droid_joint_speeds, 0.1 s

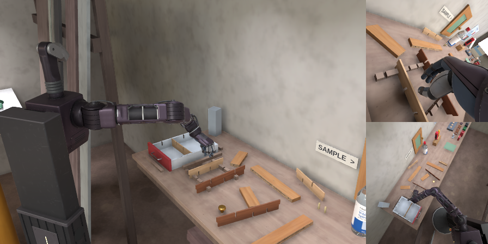R joints 87 63 -119 81 57 -79 125, 460 -492 963, -1 -5 -100, -7 -100 5, 16, tips 13 25 104, 20 54 106, 6 54 106, -8 33 55, -18 33 50. Torso joints 781. Base. Camera -912 -982 1796, 83 37 -41, 39 -92 -5

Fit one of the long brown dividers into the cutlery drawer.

[-0.10, 0.18, 0.10, -0.22, 0.13, 0.01, 0.27, 0.80, 0.000, 0.000, 0.000, 0.000, 0.000, 0.000, 0.000, 0.000, 0.000, 0.000, 0.000, 0.000, 0.000, 0.000, 0.000, -0.004, 0.000, 0.000, 0.00]
